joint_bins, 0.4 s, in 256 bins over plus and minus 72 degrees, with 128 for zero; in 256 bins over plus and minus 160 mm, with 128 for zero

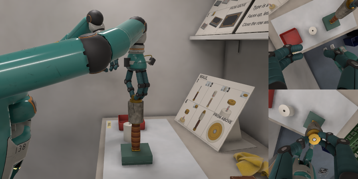R joints 123 18 -65 58 96 -104 128, 505 103 1057, -1 0 -100, 51 -86 -1, 21, tips 0 -18 145, 12 20 146, -12 20 146. L joints 75 96 -17 117 110 -99 112, 418 312 1116, 26 -15 -95, -47 -88 1, 48, tips 0 33 130, 12 -32 130, -12 -32 130. Torso joints 430. Base. Camera 414 -742 1247, 10 97 -20, 99 -10 0

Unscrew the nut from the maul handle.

126 128 130 129 126 127 45 13 128 128 128 128 128 128 128 128 128 128 128 128 128 128 128 128 96 128 128 128 128 128 128 128 128 128 129 128 128 128
